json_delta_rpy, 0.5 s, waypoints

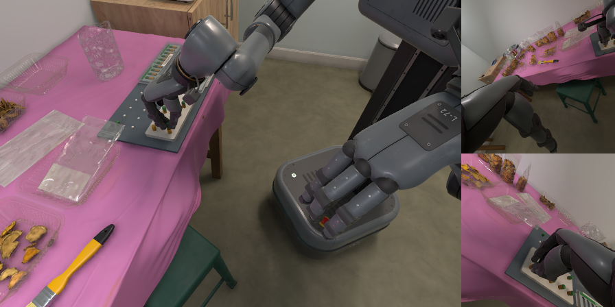R 627 -76 792, 1 -1 -100, 81 -59 1, 2, tips 17 38 123, 24 56 125, 6 57 125, -13 41 62. L 449 274 935, 0 0 -100, -100 0 0, 96, tips 17 13 122, 29 -106 123, 6 -107 125, -18 -107 121. Camera 652 367 1206, -24 -58 -78, -93 37 1

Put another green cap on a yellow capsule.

{"right": {"position": {"x": 0.4, "y": 0.2, "z": -11.2}, "rotation": {"roll": 0.4, "pitch": 0.3, "yaw": 0.0}, "grip": 0.00, "thumb": {"thumb_x": 0.0, "thumb_y": 1.0, "thumb_z": 0.0}, "index": {"index_x": 0.0, "index_y": -1.0, "index_z": 0.0}, "middle": {"middle_x": 0.0, "middle_y": -1.5, "middle_z": -0.4}, "ring": {"ring_x": 0.1, "ring_y": -0.5, "ring_z": 0.4}}}
